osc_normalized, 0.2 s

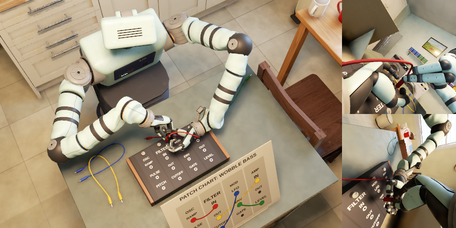R 504 -48 161, 50 -3 -86, 4 100 -1, 0, tips 12 30 104, 14 45 105, 5 37 54. L 504 -55 136, -53 -85 2, -85 53 3, 14, tips 14 -21 91, 14 -59 92, 5 -37 63. Base. Camera 988 -278 1414, -40 21 -89, 49 87 -2

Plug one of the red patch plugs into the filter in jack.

[0.000, 0.000, 0.000, 0.000, 0.000, 0.000, 1.00, 0.000, 0.000, 0.000, 0.000, 0.000, 0.000, 0.000, 0.000, 0.000, 0.005, 0.009, -0.002, 0.000, 0.000, 0.000, 0.64, 0.000, 0.000, 0.000, 0.000, 0.000, 0.000, 0.000, 0.000, 0.000, 0.000, 0.000, 0.000]
